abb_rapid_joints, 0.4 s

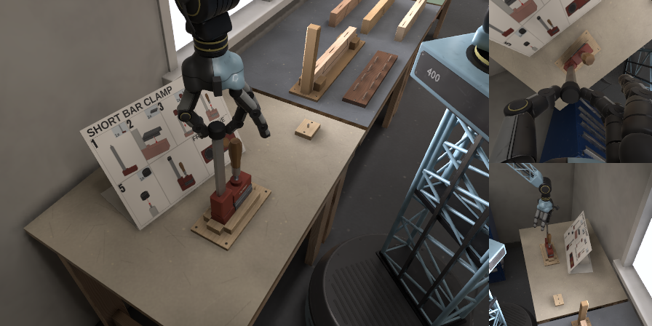R joints -26 43 -53 119 -128 -44 -54, 600 -153 336, 0 0 -100, -99 12 0, 31, tips 0 -28 176, 30 95 176, 0 26 177, -30 96 176. Torso joints 740. Camera 733 445 837, -22 -67 -71, -95 31 0
MoveAbsJ [-25.7,43.2,-52.7,119.2,-128.4,-44.0,-53.6], vmax, fine, tool0;
g_MoveTo 30.9;
Set_thumb [0.0,-28.3,175.5];
Set_index [30.3,95.0,176.4];
Set_middle [0.0,25.9,177.3];
Set_ring [-30.3,96.4,175.8];
Set_torso [739.6];

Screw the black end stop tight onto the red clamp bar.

MoveAbsJ [-30.7,48.8,-60.7,119.1,-121.1,-50.0,-16.3], vmax, fine, tool0;
g_MoveTo 15.9;
Set_thumb [0.0,-14.1,170.6];
Set_index [30.3,94.4,176.6];
Set_middle [0.0,5.2,170.2];
Set_ring [-30.3,94.2,175.9];
